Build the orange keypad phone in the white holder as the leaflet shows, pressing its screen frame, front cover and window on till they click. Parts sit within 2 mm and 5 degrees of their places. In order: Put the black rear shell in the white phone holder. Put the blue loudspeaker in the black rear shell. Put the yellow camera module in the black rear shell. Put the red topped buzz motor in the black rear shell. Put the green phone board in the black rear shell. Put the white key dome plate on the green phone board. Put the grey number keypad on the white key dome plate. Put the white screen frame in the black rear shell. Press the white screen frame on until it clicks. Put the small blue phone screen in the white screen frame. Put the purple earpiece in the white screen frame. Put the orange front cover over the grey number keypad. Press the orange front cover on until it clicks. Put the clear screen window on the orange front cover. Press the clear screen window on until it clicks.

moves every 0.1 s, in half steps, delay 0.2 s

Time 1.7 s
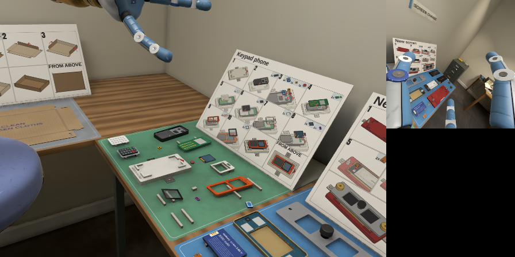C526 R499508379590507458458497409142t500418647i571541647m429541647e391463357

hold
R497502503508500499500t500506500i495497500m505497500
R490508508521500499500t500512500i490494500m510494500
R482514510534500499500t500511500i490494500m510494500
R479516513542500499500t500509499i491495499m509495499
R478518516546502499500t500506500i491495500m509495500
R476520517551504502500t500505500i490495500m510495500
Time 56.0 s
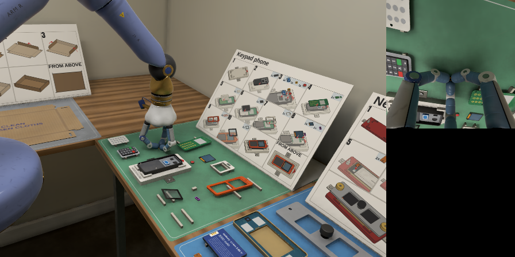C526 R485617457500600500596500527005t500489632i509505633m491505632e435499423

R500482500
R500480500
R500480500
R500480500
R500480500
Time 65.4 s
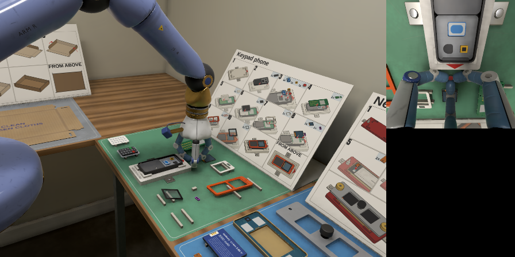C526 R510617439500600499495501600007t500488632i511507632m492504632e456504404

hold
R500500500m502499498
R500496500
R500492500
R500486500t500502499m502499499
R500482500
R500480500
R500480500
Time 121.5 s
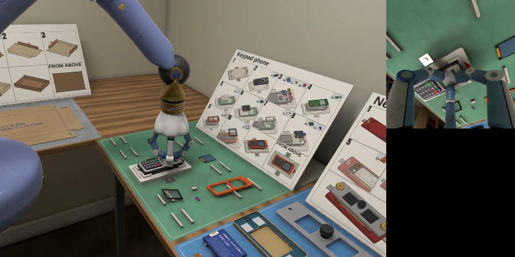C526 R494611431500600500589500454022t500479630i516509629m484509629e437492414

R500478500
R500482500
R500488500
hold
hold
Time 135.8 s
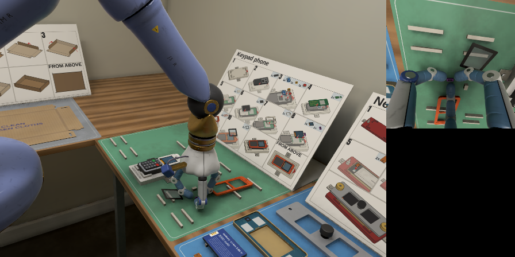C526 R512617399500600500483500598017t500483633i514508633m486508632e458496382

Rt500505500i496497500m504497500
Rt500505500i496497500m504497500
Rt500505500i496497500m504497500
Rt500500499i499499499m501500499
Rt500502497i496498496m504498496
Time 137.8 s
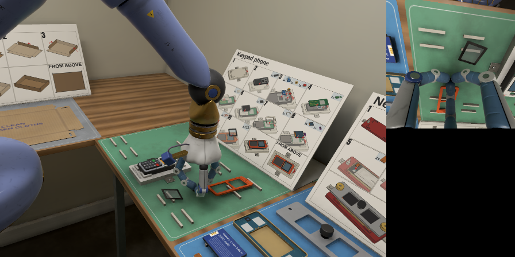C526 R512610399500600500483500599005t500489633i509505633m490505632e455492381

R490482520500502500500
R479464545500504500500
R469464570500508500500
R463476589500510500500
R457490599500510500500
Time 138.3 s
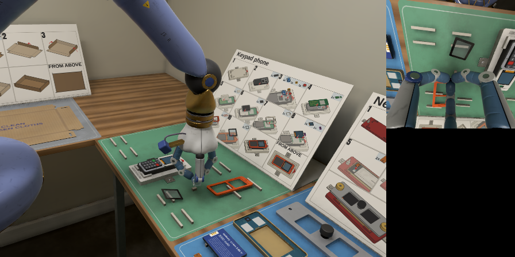C526 R509604408500600500486500599005t500489633i509505633m490505632e451488385

R456498601500510500500
R463510589501510502500
R471522569503508501500
R484530539
R494530513
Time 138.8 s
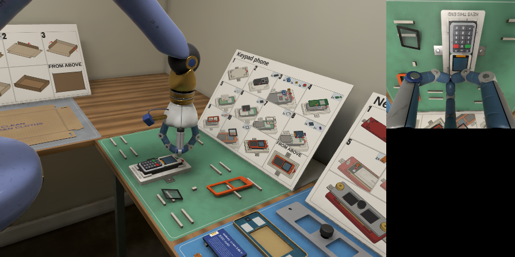C526 R498605432500600500495500600005t500489633i509505633m490505632e446489398

R501518502500500500500
Ri497497498
hold
R499500498
hold
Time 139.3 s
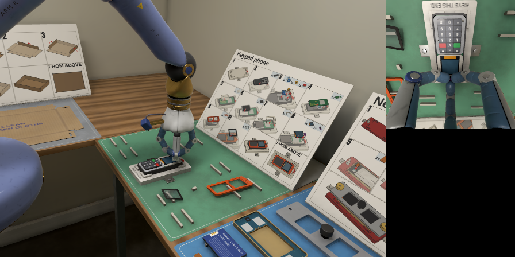C526 R498609434500600500495500600005t500489633i509505633m490505632e448491400

R499502498
R500504500
R500506500500502500500
R500506500
hold
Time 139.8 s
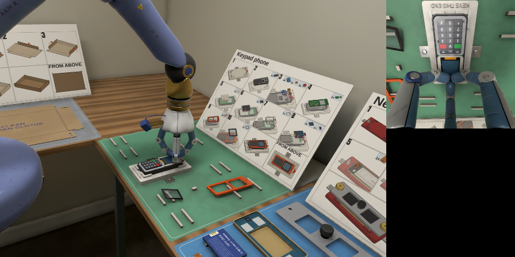C526 R498610433500600500496500600005t500489633i509505633m490505632e448492400

hold
Ri498498498
Rt500501499i499499499m501500499
Rt500499500i501500500m499500500
Ri501501500m499501500
Rt500497500i502501500m498501500
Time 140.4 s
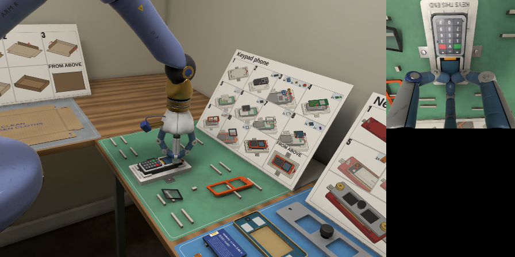C526 R498611433500600500496500600005t500489632i509505633m490505632e448492400

Rt500497500i503502500m497502500
Rt500495500i504502500m497502500
Rm498501500
hold
hold
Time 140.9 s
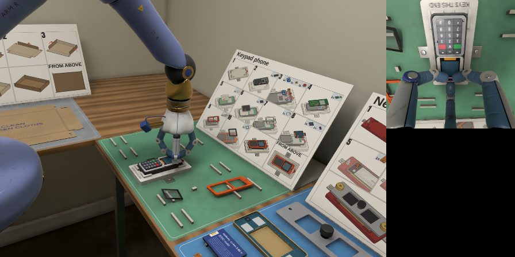C526 R498611433500600500496500600013t500485632i512507632m487507632e448492400

Rt500500501
R499496498
R499492498
R500486500
R500482500
R500478500
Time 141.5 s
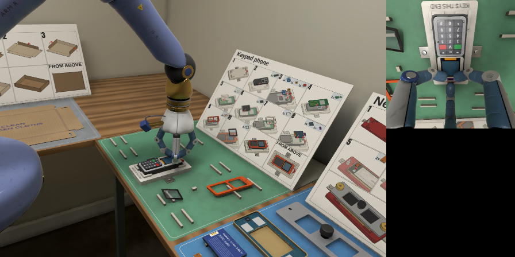C526 R497610433500600500496500600015t500484633i513507632m487507632e448491400

R500478500
R500476500
R500478500
R500486500
hold
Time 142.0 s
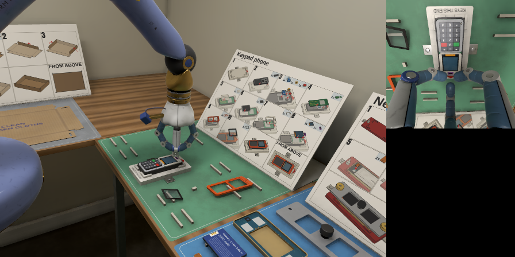C526 R497604433500600500496500600015t500484633i513507632m487507632e445488398

hold
hold
R506500494499518498500t500495499i505503500m495503500
R515500489499538498500t500490500i509506500m491506500
R520498485499552498500t500485499i514508500m486508500
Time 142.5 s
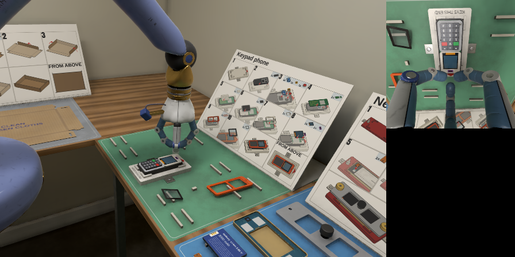C526 R498603433500600500501500600017t500483633i514508632m486508632e445488399

R523498482499560498500t500485505i516509507m485509507
R526498478499568498500t500486509i513508509m487508509
R528498478499576498500t500491508
R531496475499584498500
R533496474499590496500t500497502
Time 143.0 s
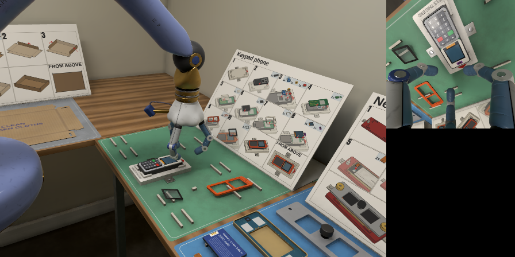C526 R505603427501600499557500582060t500462640i533519640m467519640e445490401

R535498471499594496500t500499500e501516523
R537498473501596496500e501518523
R537496473500598494500t500501499
R537498471500600494500
R537500471502600493500
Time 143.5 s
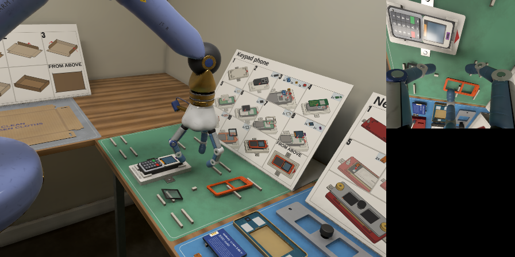C526 R514602420502600497600498508063t500460641i534520641m466520641e447494406

R535502473502596493500
R533504474502594493500
R531508475502592493500
R526512478502588493500
R520516485502580493500
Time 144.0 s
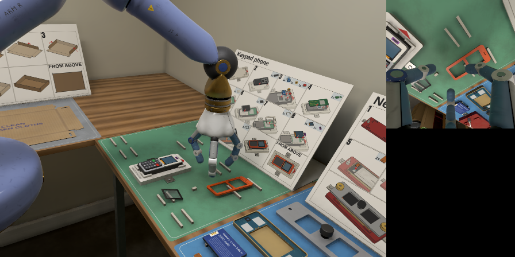C526 R524603412504600495567494426063t500461641i534520641m466520641e450501410

R515520489502572493500
R510522492502564493500
R506520494502554493500
R504516494503544495500
R503508497501524497500
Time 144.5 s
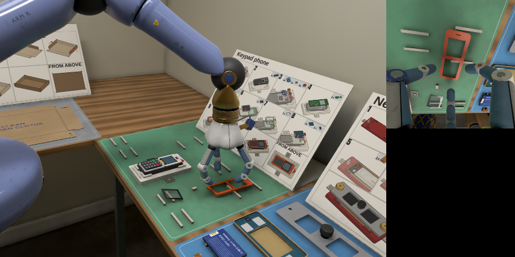C526 R528608409506600494508493401063t500461641i534520641m466520641e452508414

hold
hold
R499512503497504503500
R497524505495508504500
R499528503497506503500
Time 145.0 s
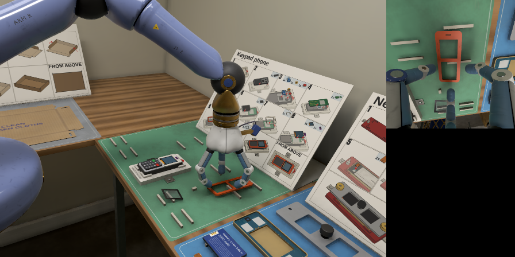C526 R528610409505600493496493400063t500461641i534520641m466520641e453510415

R499524498t500502498i498498497m502498497
R501516497t500505494i496497494m504497494
R500510500i496497494m504497494
R500508500i496497495m503498495
Rm500500499
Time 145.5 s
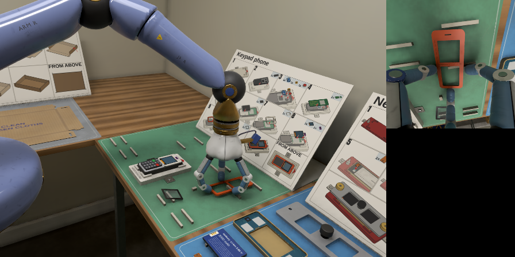C526 R528615409504600491493491401054t500465636i531518636m470517636e454514416

R500502500t500501499i500500501m500500501
Rt500502500i498499499m502499499
Rt500501503i495497498m505497498
Rt500502503i493496497m506496497
R500498500
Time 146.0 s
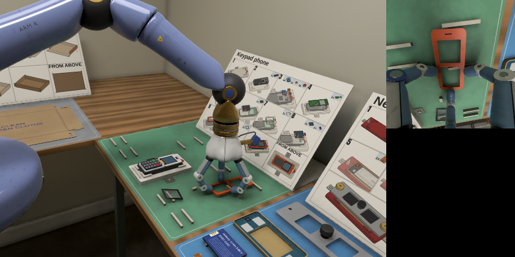C526 R528616409504600491494491401053t500465636i530517634m471517634e454514416

R500496500498500501500m505497498
R498490501t500503500i495496499
R498484501t500504499i496497499
R498480501
R501478502
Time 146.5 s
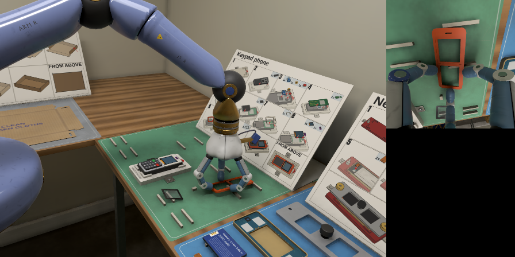C526 R527614410503600491494491401051t500464639i528516634m472515634e453513416

R499478503
R499480503
R500488500
R500496500t500505498i496496499m504498499
hold
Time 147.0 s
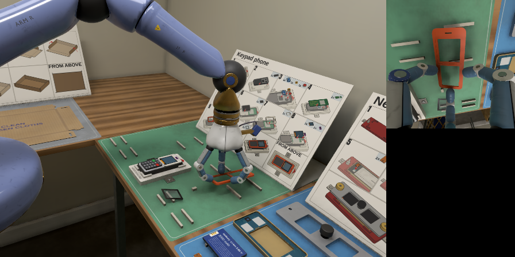C526 R527609410504599491494491401051t500465639i528516634m472516634e452510416

hold
R480480505504498501500
R457464510508496504500
R431462519510496505500e454442503
R413474523513496508500e448438501
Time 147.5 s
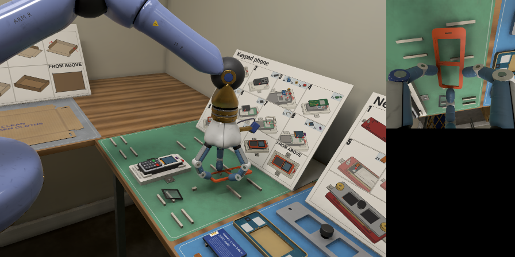C526 R523605411503600494495494400051t500465639i528516634m472516634e449505415

R400484528516494509500i497495498m503498499
R395494527516494509500
R393500528515494508500
R397504526515494508500t500504498i497497499
R413512523513496508500
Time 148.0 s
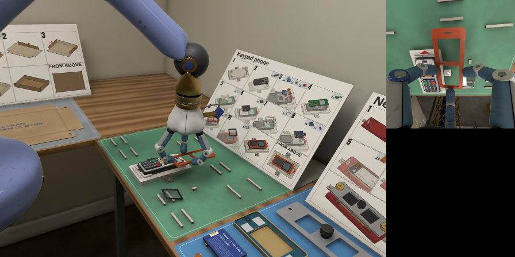C526 R497601419497600507500507400051t500464639i528516634m472515634e434488413

R432524519511496507500
R463530510506498504500
R488528502
R498518501
R500506500
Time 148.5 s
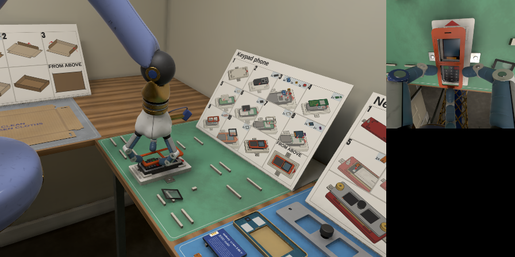C526 R482607423493599514502515401051t500464638i528516634m472515634e432485411

hold
hold
R501502497
R503504497498500501500
R501504497
R499504498498500501500
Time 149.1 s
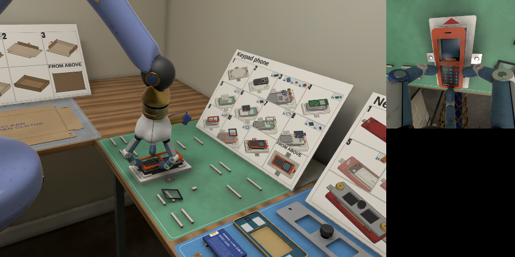C526 R482608422493599514502514401051t500464638i528516634m472515634e432486412

R499506498
R500506500
hold
hold
Rt500505498i498498499m502499500
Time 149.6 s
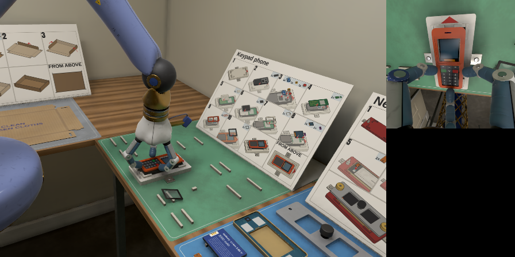C526 R482610422492599513502513401051t500464638i528516634m472515634e433487412

Rt500501500i499499500m501500500
Rt500499501i500500501m500500501
Ri501501502m499501502
Rt500497503i502501503m498501503
Rt500496504i503501504m497502504
Rt500495504i504502505m496502505
Rt500497502m497502504
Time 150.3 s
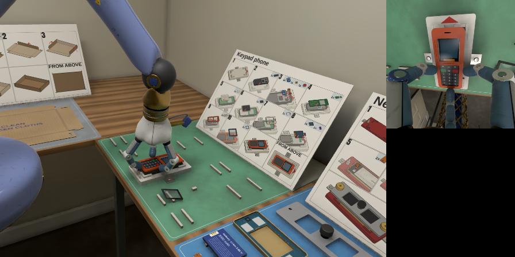C526 R482610422492599513502513401055t500462640i530517637m471516637e433487412

Rt500499500
Rt500501499i500501501m499501501
Ri500501500
R502498499t500501499m499501500
R502496499t500501499
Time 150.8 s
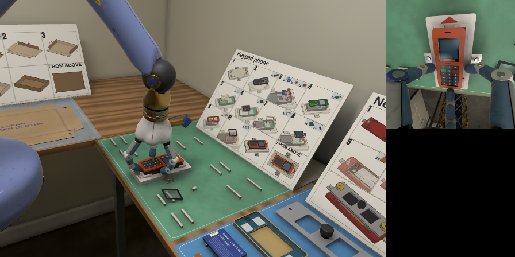C526 R482610422492599513502513401063t500459643i534519641m467519641e433487412

R500494500
R498492501
hold
R500496500
hold
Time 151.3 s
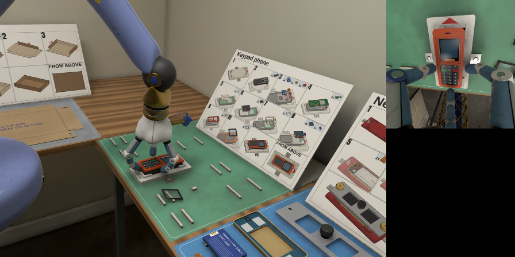C526 R482608422492599513502513401063t500460642i534520641m466520641e432486412

hold
R500496500
R500492500
R500488500497500499500
R498488501492500496500t500502498i498499497m503499497
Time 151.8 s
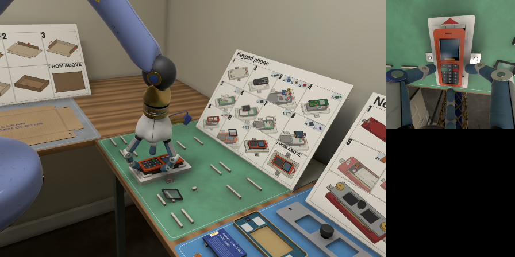C526 R482607422492599513502513401063t500461642i534520641m466520641e432485412

R498486501489500493500t500506494i493496492m507496492
R498486501487500492500t500512491i490494492m510494492
R498486501487500492500i490494494m509494494
R501486502487500494500i497498498m502499498
R501492502492500496500t500503499i497498499m503498499
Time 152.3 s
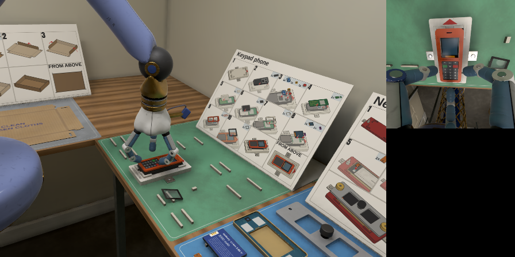C526 R482604422497600505503505400045t500469635i526515634m474515634e425484415

Rt500503500i498499500m503499500
Rt500494504i497498499m504498499
Rt500499499i493496497m507496497
Rt500502499i499500500m501499500
R505506503497500503500t500508496i497498498m503498498
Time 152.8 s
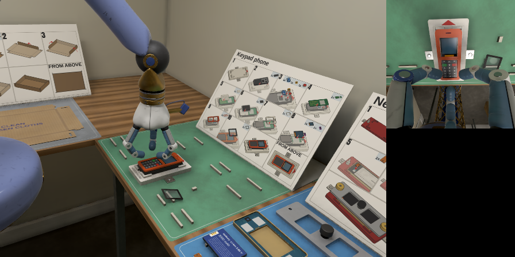C526 R482603422500600501503501400035t500471635i521512632m479512632e424484416

R509512508494498506500t500503500i503502502m497502502
R512516511493498511500
R511516509493498511500t500499501
R511518507493498511500
R508518506495498510500
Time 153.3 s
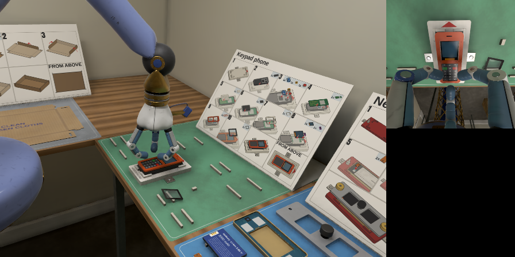C526 R484605424494600496504496400032t500476633i521512632m479512632e428490421

R506518504
R503516501499498503500
R498512501
R498512501500500500500
R498514501
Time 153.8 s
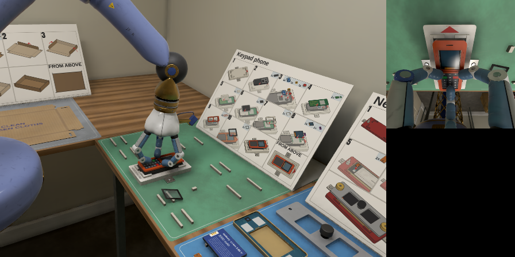C526 R486610425488599492506493400032t500476632i521512632m479512633e431495423

R498516501
R497518499t500499502i501499502
R499518498t500498503i501498503
hold
hold
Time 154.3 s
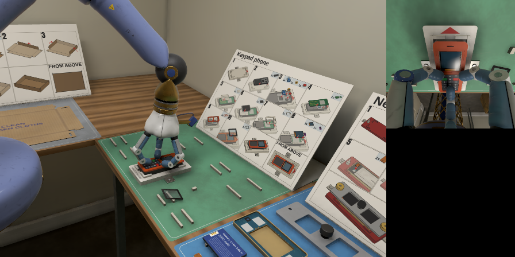C526 R486611425489599493506494400032t500477631i520513630m479512633e432495423

R497512499t500499502i501499502m503498499
R497506499t500502500i498497500m506497497
R498504501t500504499i495496498m508495495
R498500501m505497497
R497492499t500502501i498498500m501499500
R499484498t500496503i505502504m493504504
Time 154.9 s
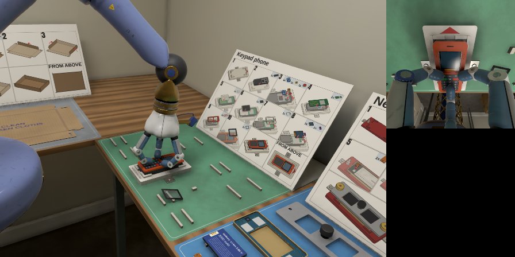C526 R485611425488599493506493400023t500479630i517510630m485509629e431495423

R500480500i505503503
R500478500m495503502
R500480500
R500484500
hold
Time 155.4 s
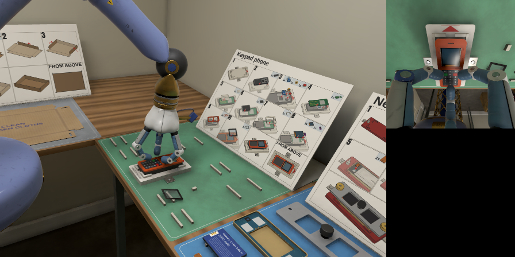C526 R485606425488599493506493400031t500476633i520512632m479512633e430492422

R500496500
hold
hold
R504500492503482501500t500498499i502501500m498501500
R508500485505462503500t500492500i507504500m493504500
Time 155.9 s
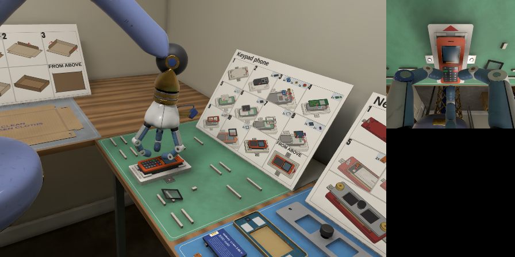C526 R485604425488599493506493400032t500476633i521512632m479512632e429492422

R510500480506448504500t500491502i508504502m492504502
R509500478506438506500t500494502
R511498477508428506500m497502501
R512498473510420505500
R513498470511414507500
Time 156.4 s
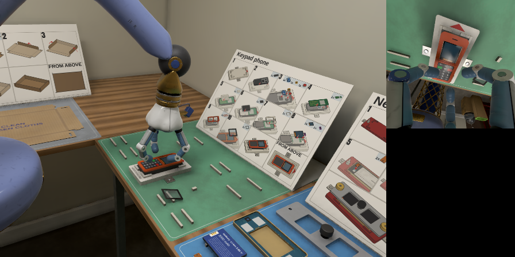C526 R487604421488599492548499412049t500467634i528516634m472516634e434490415

R514498468511408509500e523494467
R516498467511404509500
R516500465511400509500
R518502464511400509500
R516502467511402509500
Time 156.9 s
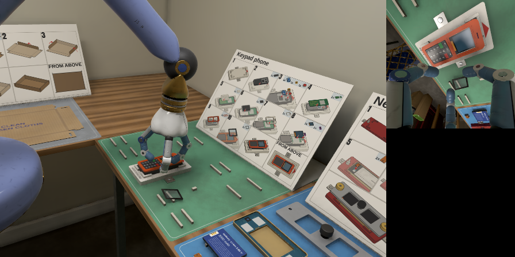C526 R491604412488599492597510478050t500467634i529516634m471517634e440487405

R515504470513404508500
R514506472513406506500
R511510475511412507500
R508514480509416508500
R506516485509424508500
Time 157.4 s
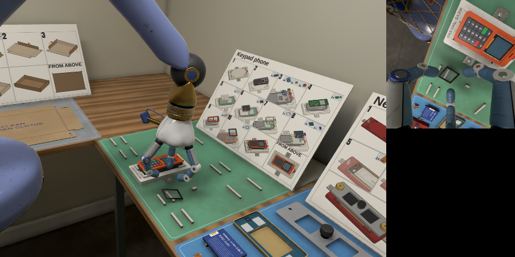C526 R495605404488599492576514563050t500467634i529516634m471517634e446487394

R505516490508432506500
R504516492508444504500
R502514493506456504500
R501508496503474503500
hold
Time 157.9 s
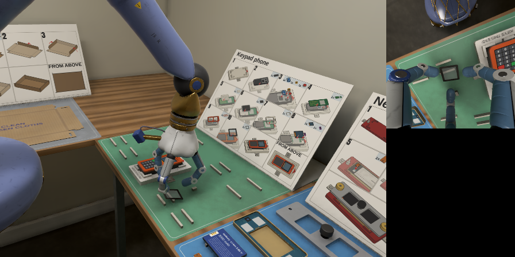C526 R497610401487599492522511597050t500467634i529516634m471517634e451489389

hold
R501510502494500502500
R503522501491498505500
R503526501
R499522498t500503498i498499498m502499498
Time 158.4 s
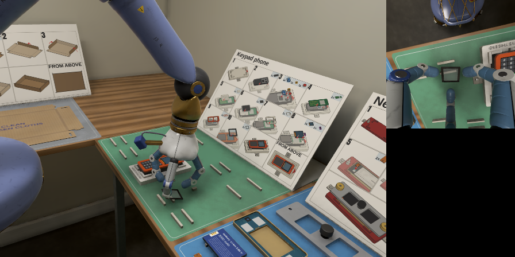C526 R497612400486598489514513598050t500467634i529516634m471517634e453492390

R497514499t500505498i496498498m504497498
Ri496498499m504497499
Ri496498500
R500502500t500497501i499499500m501500500
Rt500499500i496498498m503499498
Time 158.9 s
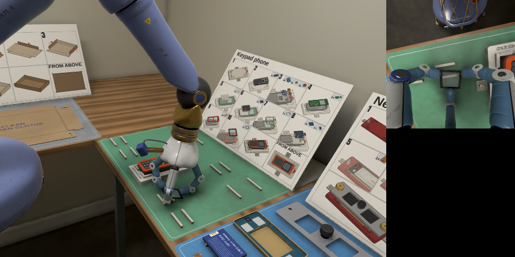C526 R497616400485598488514514598043t500471633i526515633m474514632e454494391

R499502498
hold
Rt500502499i496498499m504499499
R500496500t500503498i495497499m505498499
R500492500
